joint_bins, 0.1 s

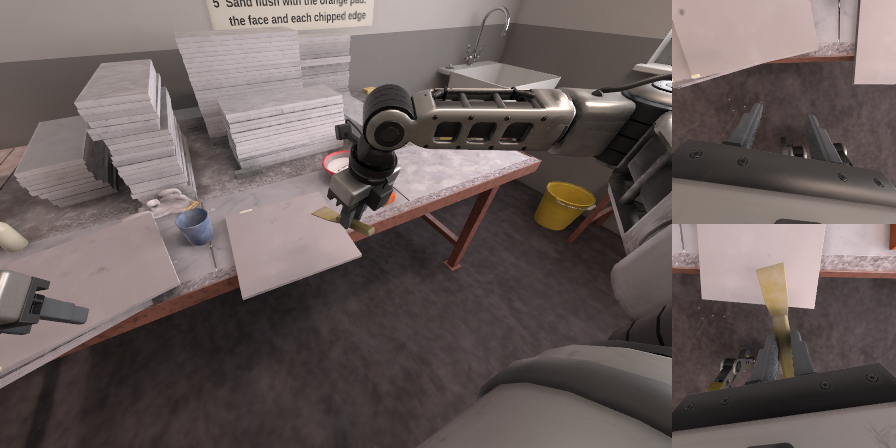R joints 93 63 -93 121 80 -78 45, 423 -228 1000, 25 7 -97, 26 -97 0, 19. L joints 51 56 -44 124 65 -96 39, 428 226 1000, 33 -9 -94, -26 -97 0, 55. Torso joints 445. Base. Head -27 43. Camera 114 -38 1323, 65 -33 -68, -46 -89 0

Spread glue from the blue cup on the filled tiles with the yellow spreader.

128 129 128 129 128 128 128 0 128 128 128 129 128 127 129 128 128 148 127 117 128 128
